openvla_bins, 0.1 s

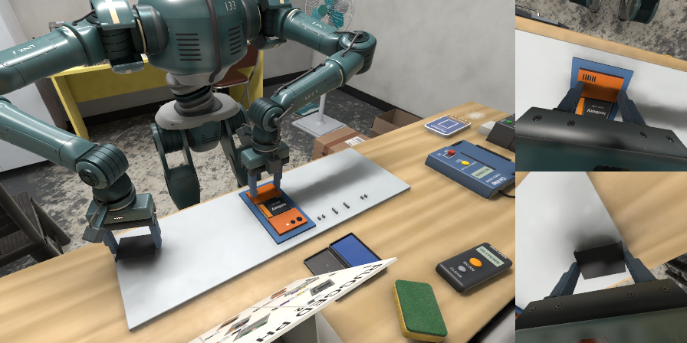R -259 155 606, 0 79 61, -98 11 -13, 79. L 20 41 744, 1 79 61, 87 -31 39, 61. Base. Camera 533, -1 -79 -61

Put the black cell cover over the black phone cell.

141 122 130 128 126 126 169 139 121 129 128 128 128 142 128 128 128
